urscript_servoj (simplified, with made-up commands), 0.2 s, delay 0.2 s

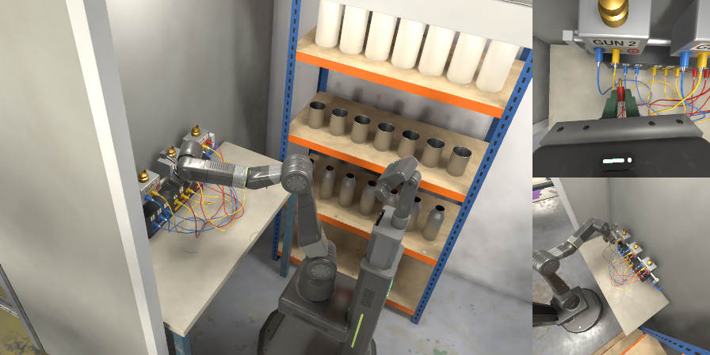R joints -24 24 60 -6 75 17, 618 153 1045, 37 5 -93, 14 -99 0, 12. Torso joints 265. Base. Camera -249 1150 2256, 33 -68 -66, -88 -47 4
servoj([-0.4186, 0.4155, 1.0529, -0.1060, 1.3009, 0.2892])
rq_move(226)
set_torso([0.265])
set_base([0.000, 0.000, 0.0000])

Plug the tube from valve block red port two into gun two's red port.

servoj([-0.3763, 0.5057, 0.9833, -0.1399, 1.2952, 0.3869])
rq_move(254)
